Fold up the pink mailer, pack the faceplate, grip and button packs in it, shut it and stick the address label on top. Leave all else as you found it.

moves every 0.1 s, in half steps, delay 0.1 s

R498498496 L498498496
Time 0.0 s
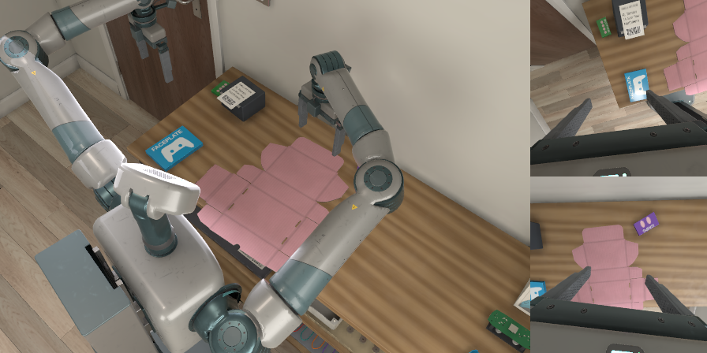C554 R534785485500600500563500422128e557729404 L413774549500600500563500423128e343719501

B496499502
B487496509
R497496495 L497496495 B474491517
B462487525
B453484531
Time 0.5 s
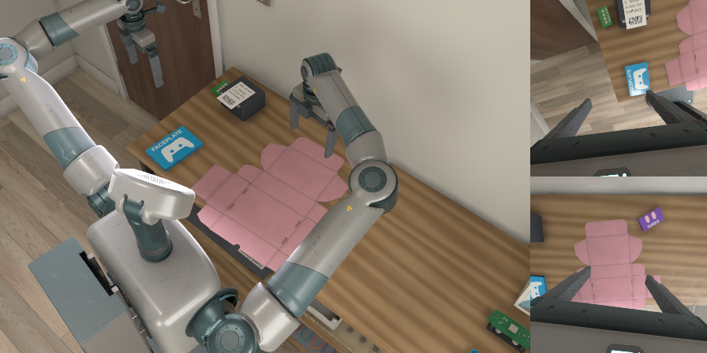C554 R526785483500600499566500425128e553728402 L403775542500600499566499425128e336719493

B447482535
B443480537
B443480538
B446480537
B451483533
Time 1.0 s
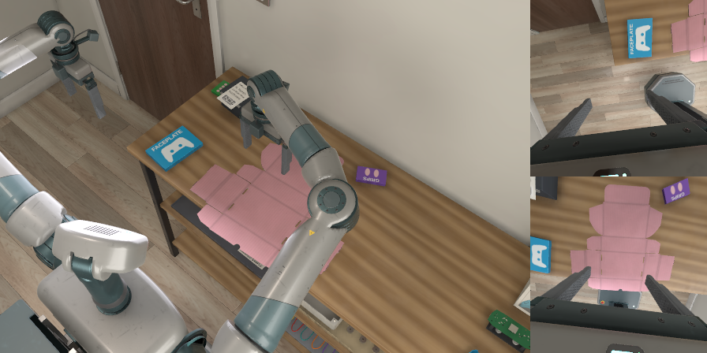C554 R493784466500600500576500435128e532729391 L363774507500600500576499435128e306719453

B459486527
B470490520
B482494513
hold
hold
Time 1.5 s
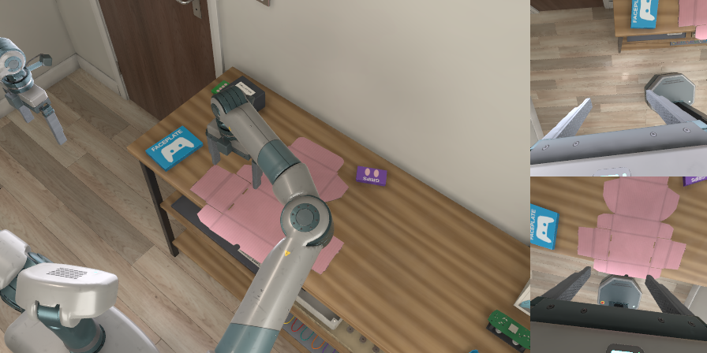C554 R476784455500600500581500441128e519729382 L343774486501600500581499441128e288719423

hold
hold
hold
hold
hold
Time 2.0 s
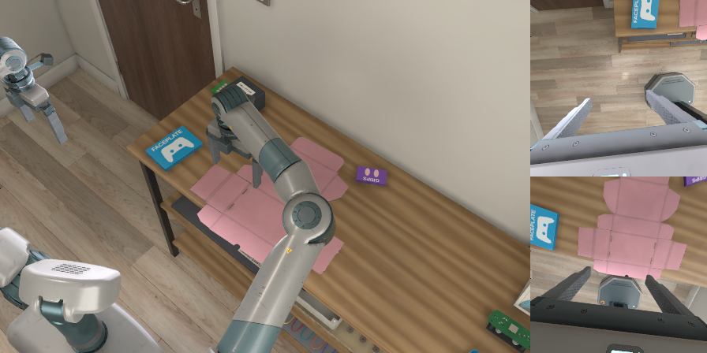C554 R476784455500600500581500441128e519728382 L343774486501600500581499441128e288719423

hold
hold
hold
hold
hold
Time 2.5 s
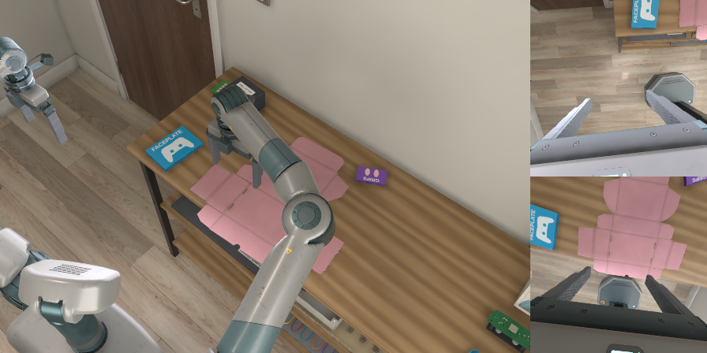C554 R477785456500600500581500441128e519729382 L343775487500600500581499441128e288719423

L502500498
L502502500499498496500
L504508499499494494500
L506512501500490490500
L511518502499488486500e488540510
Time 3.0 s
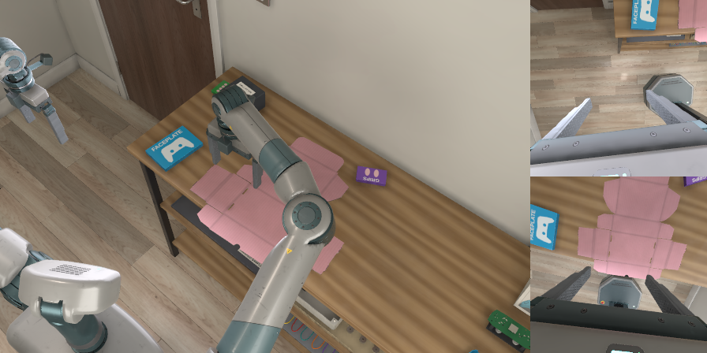C554 R477785456500600500581500441128e519729382 L344775487502600499582498442128e288720423

L515522503499486482500e484552513
L521528506496484478500e485560517
L526534509496482476500e485568519
L526544511494480477500e488576523
L525554516490480477500e491586526
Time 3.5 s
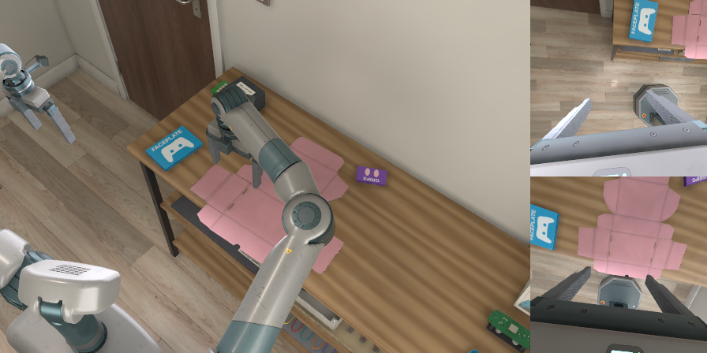C554 R477785456500600500581500441128e519729382 L347781489516599498586485452128e284730425

L524570520488482478500e496598533
L529582523486484478500e503608540
L539592523484486481500e513614546
L551598525482488481500e522614553
L567600524481490483500e537616556
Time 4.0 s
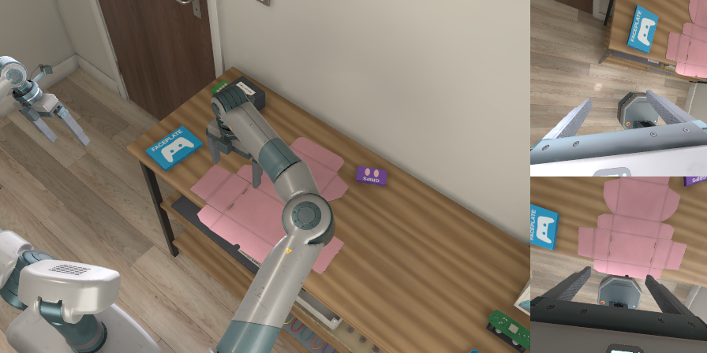C554 R476785456500600500581500441128e519728382 L353796494531595492588468464128e283748430

L586600523481492485500e549614566
L604598522481496487500e564608570
L622592520484500489500e579598575
L637584517484502491500e594590578
L651574513485504495500e606576580
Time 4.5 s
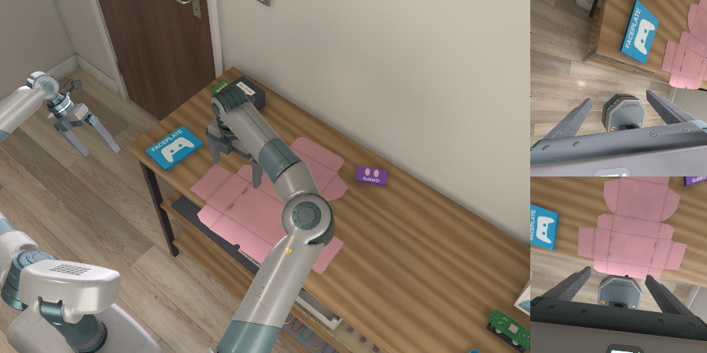C554 R477785456500600500581500441128e519729382 L372817499541589480585455473128e293770442

L662562507487508498500e618564580
L669552503490510502500e629544580
L673538499494512503500e636532577
L674526496499512506500e641516572
L672514493502514510500e646498567
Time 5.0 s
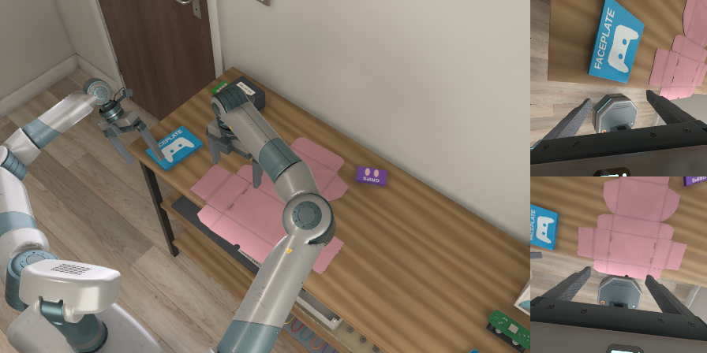C554 R477785456500600500581500441128e519728382 L405829500540587470583452472128e316782458

L665506490506514513500e647482560
L657500490509516515500e648470552
L644496488513518516500e646462544
L632492488515518518500e643456535
L620486490520518519500e635444526
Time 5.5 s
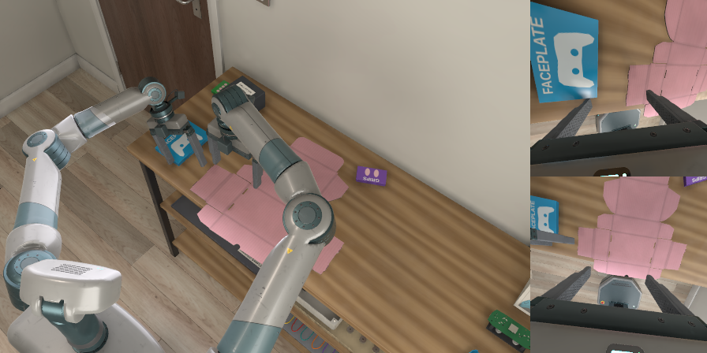C554 R477785456500600500581500441128e519728382 L436830499528591470584462461128e345779470

L608480492522516520500e627438517
L595476497524514520500e620438511
L583472499524512518500e609438504
L573468501523512516500e599442498
L564466503523510516500e590442494
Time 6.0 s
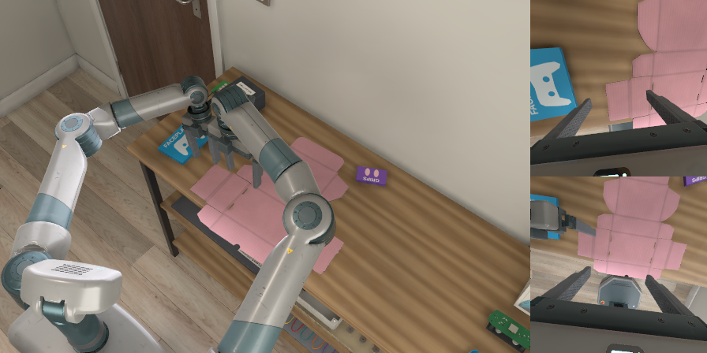C554 R477785456500600500581500441128e519728382 L457827498512597481583480448128e369767474

L554466504523508514500e584446493
L546468506521506512500e569452489
L538470505518506511500e561458489
L529474505516504507500e549468491
L521480502513504506500e539476493
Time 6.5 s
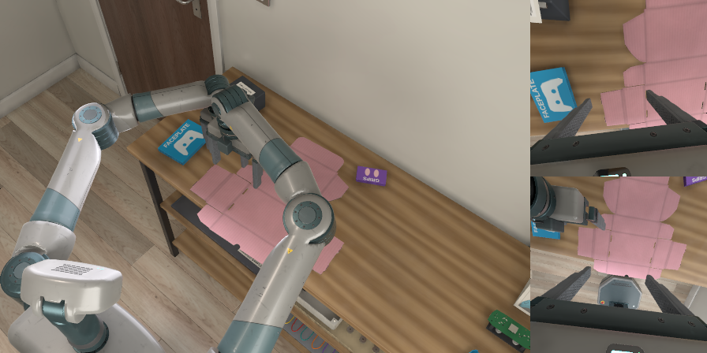C554 R477785456500600500581500441128e519728382 L467821500502600495581495441128e384756473

L514484501
hold
L504494499502500502500
hold
hold
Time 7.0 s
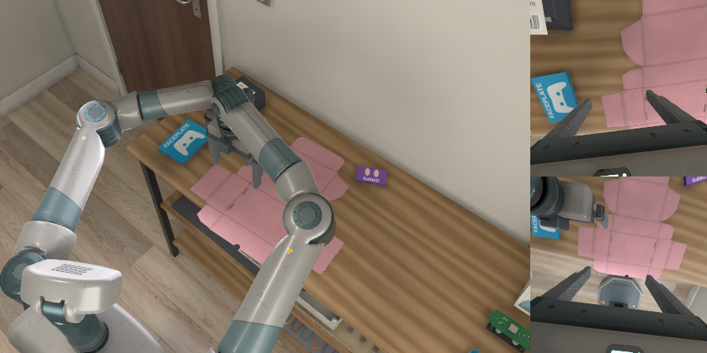C554 R477785456500600500581500441128e519728382 L469819500500600500580500440128e388752472

hold
hold
hold
L501496494
L501494494
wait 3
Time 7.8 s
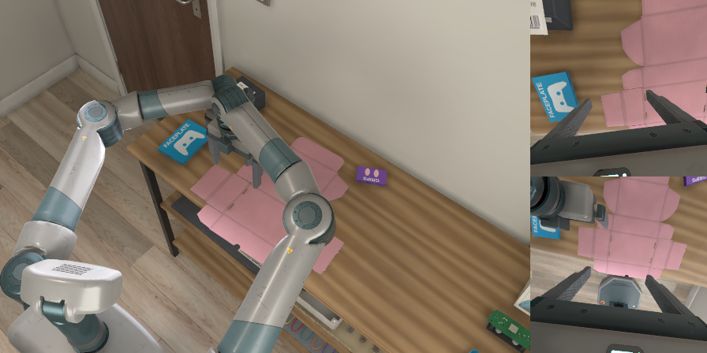C554 R477785456500600500581500441128e519728382 L469819500500600500580500440128e389752472

hold
R547522489500500500478 L502524502500500500460
R592544481500500500460 L507548507500500500460
R631564474500500500473 L510572510500500500460
R645570471500500500473 L515578514502500500460
R647572471 L513580514502500500460
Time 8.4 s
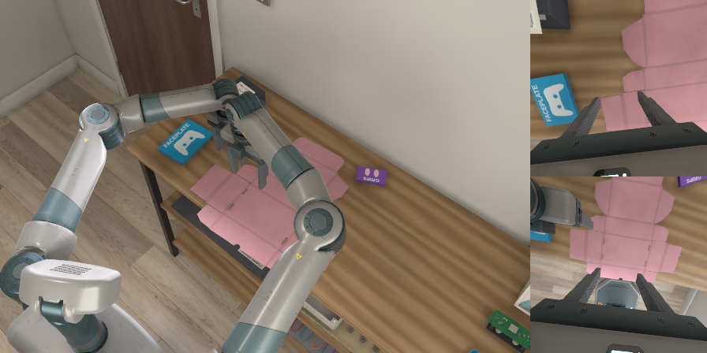C554 R487790454500600500581500441084e526732379 L470825501500600499580500440084e390756472

R647570469500500500477 L510576512502500500460e526544495
R647570471 L505554507502500500460e522528496
R647572471502502500479 L503530504502500500485
R647574471
R643576472502502500489
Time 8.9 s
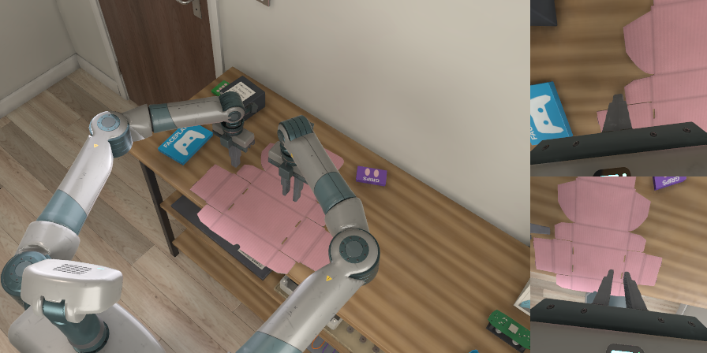C554 R517805449500600500581500441017e543742367 L472838504500600500580500440000e393762471

R630582478500500498500
R613586485500500498495 L500498498
R584592495
R560594503
R538596509
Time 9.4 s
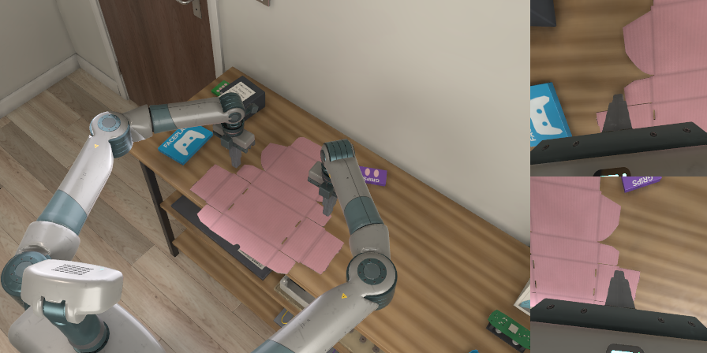C554 R542822445500600500580500440000e551753360 L472839504500600501580500440000e393762471

R523594514
R512568510
R505538505
hold
hold
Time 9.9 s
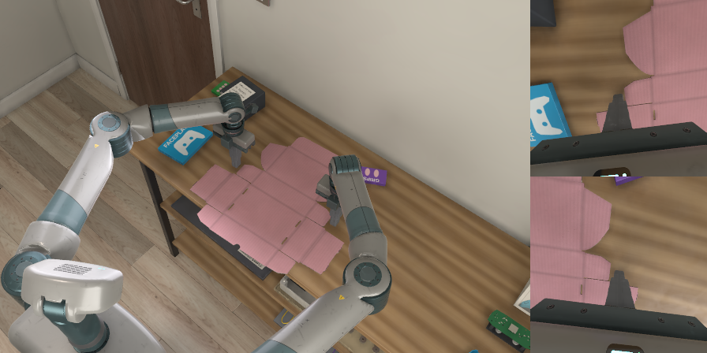C554 R548838448500600500580500440000e550762362 L472839504500600501580500440000e393762471

R500498498
hold
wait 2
R497496496
hold
hold
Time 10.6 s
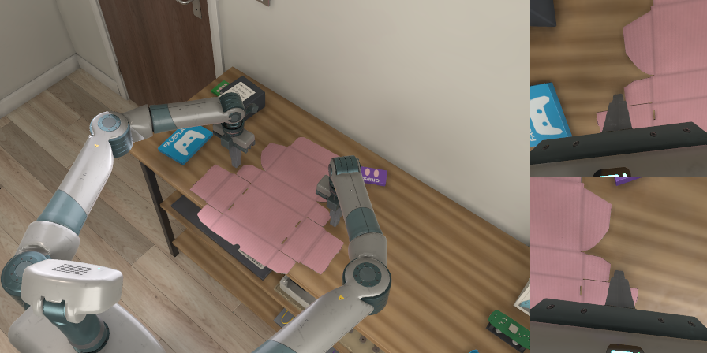C554 R548838448500600500580500440000e549763362 L472839504500600501580500440000e393762471

hold
R496512499 L497512496
R492526501 L497526496
R489526504e487512517 L501526494e508520497
R485516507 L506516491e518514497
R485504507 L510502490
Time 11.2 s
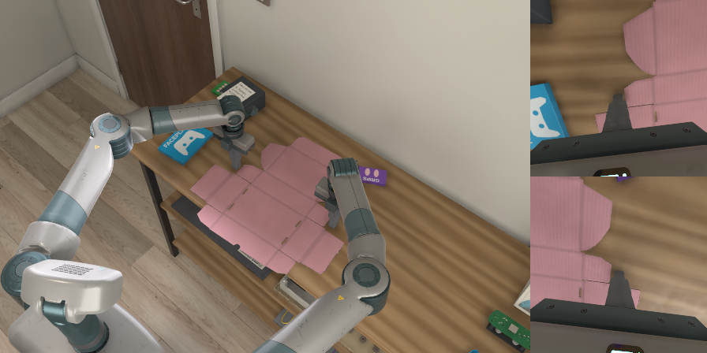C554 R547841448500600500580500440000e549764363 L472842504500600501580500440000e393764471

R489496504 L512500488
R494484503 L512488488
R494470503 L510474488
R491460504 L510460490
R485454507 L512452488
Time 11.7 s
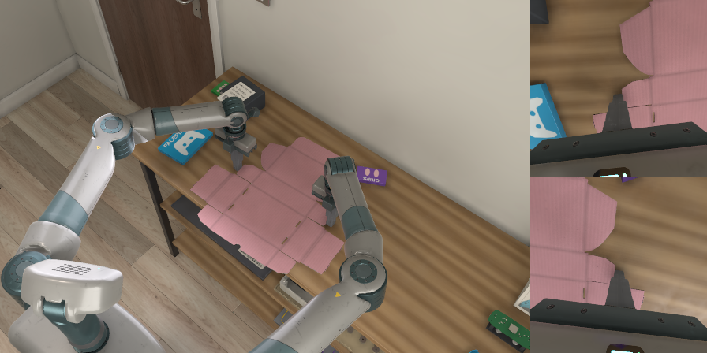C554 R545841449501600500580499440000e548763364 L474841503499600501580501440000e394764471

R479454510 L516454485
R481462510 L517460485
R496488499 L501484496
R514514485 L483512509
R519540482 L480538512
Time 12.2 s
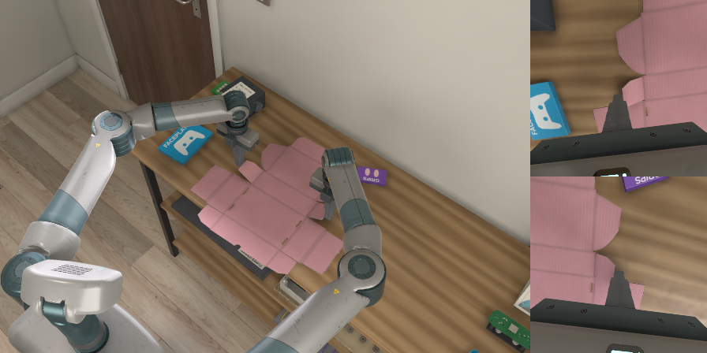C554 R543833451501600500580499440000e547759365 L475833501499600501580501440000e396760471

R512548488 L485548509e498524500
R500538498 L500536498e508520497
R489514504 L508516490e513510496
R483486509 L514486485e520498496
R481462510 L516462485e519486494
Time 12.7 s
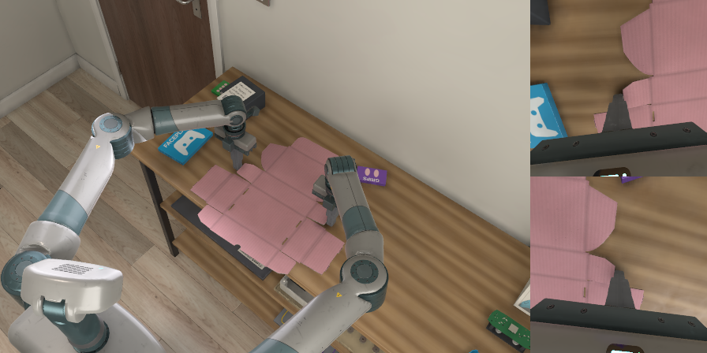C554 R545840449500600500580500440000e548763364 L474841503500600500580500440000e394764471

R474450515 L525450479e527480493
R467448520 L532450474497500496500e529482493
R455458531505500507500 L543456466495500493500e531488492
R444470539508500513500 L553468458492500487500e527496493
R439484544513500518500 L560482452487500482500
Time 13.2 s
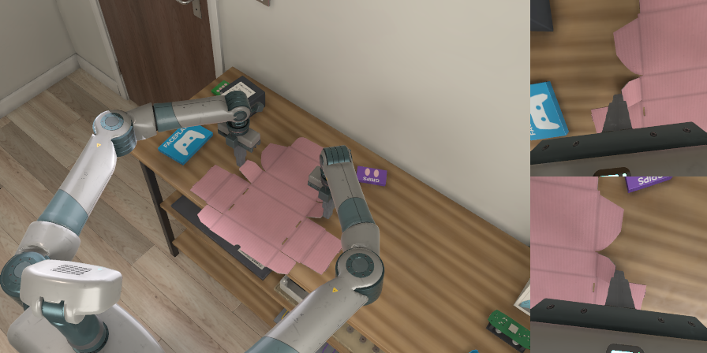C554 R541832452501600500580500440000e546759367 L477832500500600500580500440000e397759470

R439498544516500521500 L559498455484500479500
R446502538518500523500 L554502460483500475500
R447510534519500525500 L549510458483500475500
R451522531519500525500 L544522461483500475500
R458532528518500523500 L539534466484500479500
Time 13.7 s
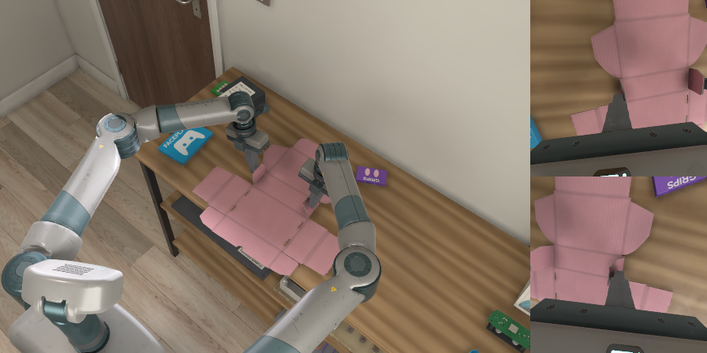C554 R529832461485598511579519441000e545764368 L490832491516598489579481441000e398764470

R467542522516500519500 L532542476484500481500
R474542515513500516500 L523544482487500484500
R485532509508500511500 L514532487492500487500
R494510501 L503512495497500494500
R516462485497500494500 L481462510505500505500e498472500
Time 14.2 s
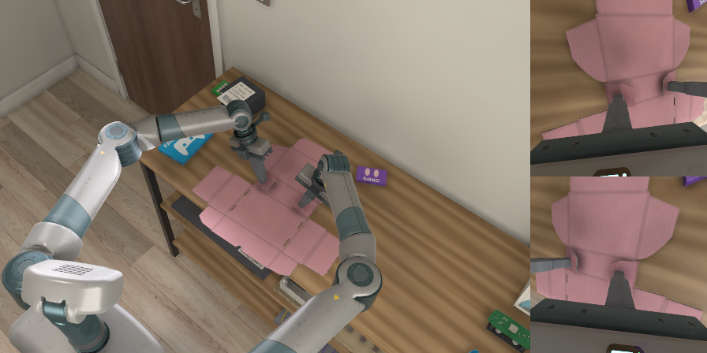C554 R524839465474595520576533444000e546771366 L495839487526594480576467444000e397772470

R536420465489500486500 L458420524511500514500e499436504
R551400434483500475500 L424400528518500523500
R548410406478500471500e524414467 L397410517522500529500
R525448384479500473500e536438451 L380448489521500527500
R498488368482500479500e545464435 L377488460516500523500
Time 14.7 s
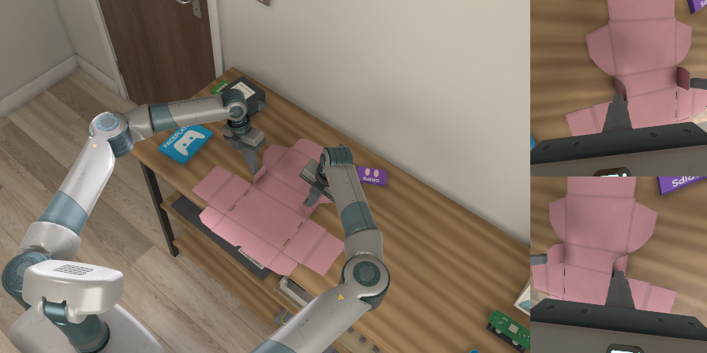C554 R530827457483598513579521442000e549761363 L486827490518598488578479441000e392761472

R475522364487500484500e548488428 L379522437511500518500
R461540365490500488500 L384538424508500513500
R455548364492500491500 L385546417506500511500
R451550365492500491500 L386548413504500509500
R449550365493500493500 L388550413504500509500
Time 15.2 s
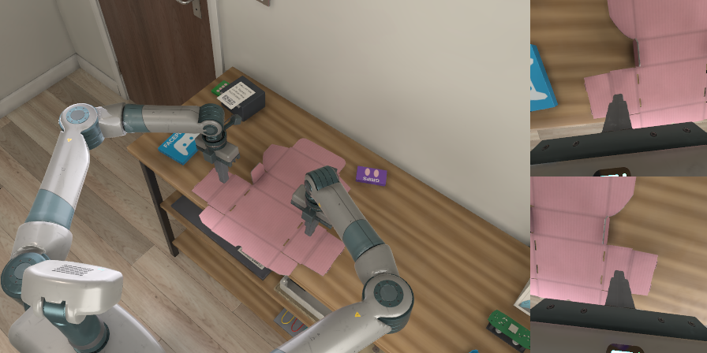C554 R527829431496600505580506441000e559756348 L462829480506600498580494440000e373758474

R450548373493500493500 L393550416504500509500
R465534407 L423536437
R480520447 L457518463e475506498
R492508477496500501500 Le494496499
Re499500504
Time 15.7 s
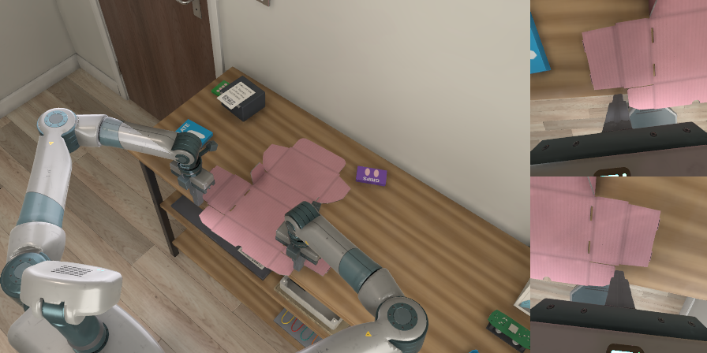C554 R519837410501600502580500440000e564759338 L444838466501600501580499440000e359761474

Le504500499
Re499496504 L500496498
Le504510499
Re499496504
Le504508499
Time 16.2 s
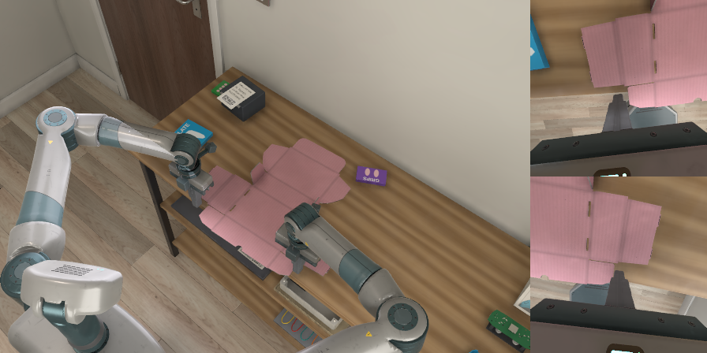C554 R518838409500600500580500440000e564759338 L443838465500600500580500440000e359760474

Re499496504
Le506510501
hold
hold
hold
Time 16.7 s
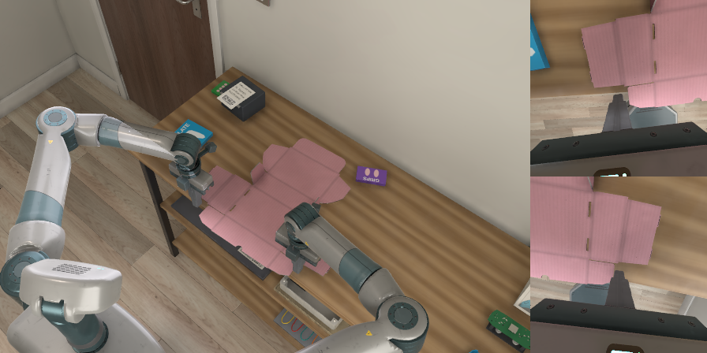C554 R518838409500600500580500440000e564758338 L443838465500600500580500440000e359760474

hold
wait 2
R503514495 L505514493
R507530493 L512530488
R501530496 L516530485
R494518501 L518518485
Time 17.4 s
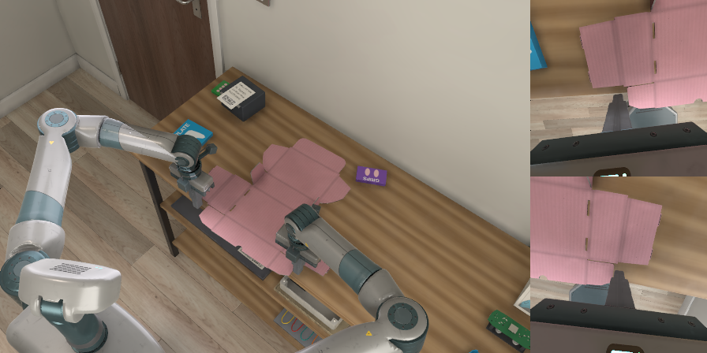C554 R519840409500600500580500440000e564759338 L444840465500600500580500440000e359762474

R489506504 L514504487
R491496504 L512500488
R492484503 L508488490
R494470503 L508474490
R491458506 L510460490
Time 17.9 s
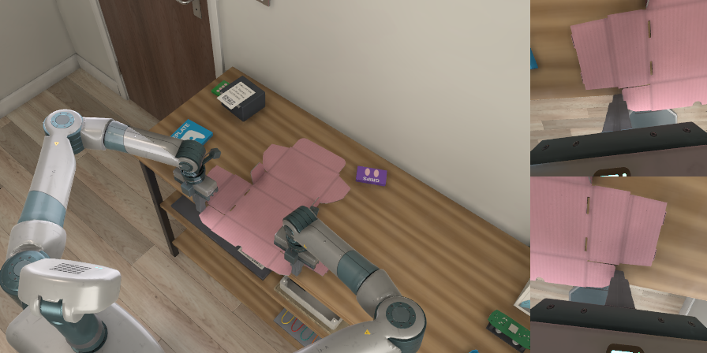C554 R518842409500600500580500440000e563760339 L446842463500600500580500440000e362763474

R485454507 L512452488
R479456510 L516454485
R482462511 L516462485
R496488501 L502486498
R516516487 L484514511
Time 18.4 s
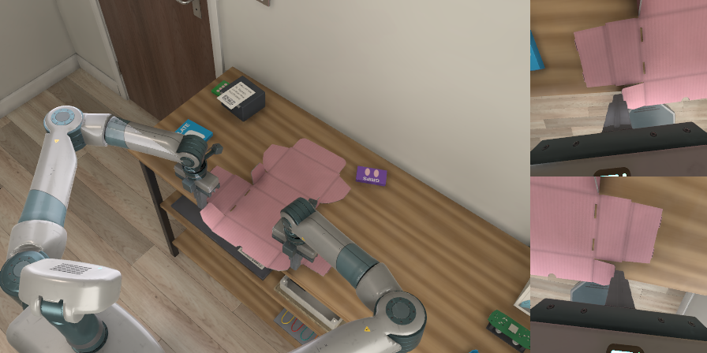C554 R516834411501600499580499440000e563756341 L448834461500600500580500440000e364759474

R519540484 L480540514
R512550488 L485548509e492520499
R498536498 L500536498e508512501
R489516506e495508515 L508514490e517504503
R485486509e491488518 L514486487e514502499
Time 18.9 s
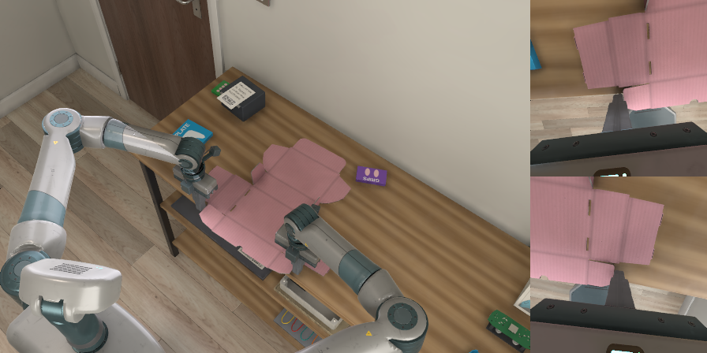C554 R518840409500600500580500440000e564760338 L446840463500600500580500440000e362762474

R482462511 L518462485
R474452515 L525452479
R467450520502500502500 L532450474e531472500
R456458528505500505500 L543458466497500494500
R446468536508500511500 L551468458492500489500
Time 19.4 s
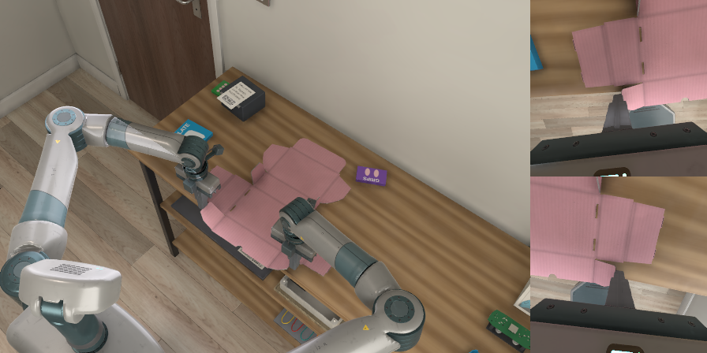C554 R515834411501600499580499440000e562756342 L449834461500600500580501440000e365759474

R439482544513500518500 L559482455487500482500
R443496543516500521500 L559496457484500479500
R446502540519500525500 L554502460483498475500
R447512534521500525500e507538493 L549510458483500473500
R453524531519500525500e506544489 L544524463483500475500
